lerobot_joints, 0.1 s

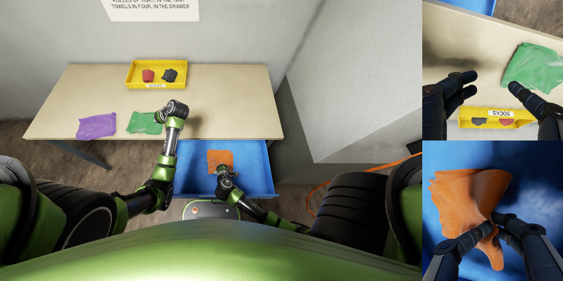R joints -52 -25 104 -55 -53 -103, 340 -59 750, 28 0 -96, -96 0 -28, 0, tips 0 -8 144, 12 6 147, -12 7 146. L joints -11 9 103 -51 -101 -75, 579 244 932, 41 15 -90, -19 98 8, 43, tips 0 31 145, 12 -30 146, -12 -29 147. Torso joints 658. Base. Head 0 63. Camera 95 0 1644, 45 0 -89, 0 -100 0
{"right_j1.pos": -51.6, "right_j2.pos": -24.7, "right_j3.pos": 104.2, "right_j4.pos": -55.3, "right_j5.pos": -52.6, "right_j6.pos": -103.5, "right_grip.pos": 0, "right_thumb_x.pos": 0.0, "right_thumb_y.pos": -7.9, "right_thumb_z.pos": 144.0, "right_index_x.pos": 11.5, "right_index_y.pos": 5.5, "right_index_z.pos": 146.6, "right_middle_x.pos": -11.5, "right_middle_y.pos": 7.3, "right_middle_z.pos": 146.1, "left_j1.pos": -10.7, "left_j2.pos": 8.8, "left_j3.pos": 103.1, "left_j4.pos": -51.3, "left_j5.pos": -100.8, "left_j6.pos": -75.5, "left_grip.pos": 34, "left_thumb_x.pos": 0.0, "left_thumb_y.pos": 30.8, "left_thumb_z.pos": 145.5, "left_index_x.pos": 11.5, "left_index_y.pos": -29.6, "left_index_z.pos": 146.3, "left_middle_x.pos": -11.5, "left_middle_y.pos": -29.4, "left_middle_z.pos": 146.6, "t1.pos": 658.5, "forward.pos": 0.0, "left.pos": 0.0, "turn_left.pos": 0.0, "pan.pos": 0.0, "tilt.pos": 63.0}

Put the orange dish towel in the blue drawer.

{"right_j1.pos": -53.6, "right_j2.pos": -24.9, "right_j3.pos": 102.4, "right_j4.pos": -54.5, "right_j5.pos": -53.6, "right_j6.pos": -101.5, "right_grip.pos": 0, "right_thumb_x.pos": 0.0, "right_thumb_y.pos": 12.4, "right_thumb_z.pos": 133.3, "right_index_x.pos": 11.5, "right_index_y.pos": -13.3, "right_index_z.pos": 137.5, "right_middle_x.pos": -11.5, "right_middle_y.pos": -9.7, "right_middle_z.pos": 137.9, "left_j1.pos": -10.7, "left_j2.pos": 8.8, "left_j3.pos": 103.1, "left_j4.pos": -51.3, "left_j5.pos": -100.8, "left_j6.pos": -75.5, "left_grip.pos": 35, "left_thumb_x.pos": 0.0, "left_thumb_y.pos": 31.0, "left_thumb_z.pos": 145.5, "left_index_x.pos": 11.5, "left_index_y.pos": -29.9, "left_index_z.pos": 146.3, "left_middle_x.pos": -11.5, "left_middle_y.pos": -29.7, "left_middle_z.pos": 146.6, "t1.pos": 658.5, "forward.pos": 0.1, "left.pos": 0.0, "turn_left.pos": 0.0, "pan.pos": 0.1, "tilt.pos": 63.0}
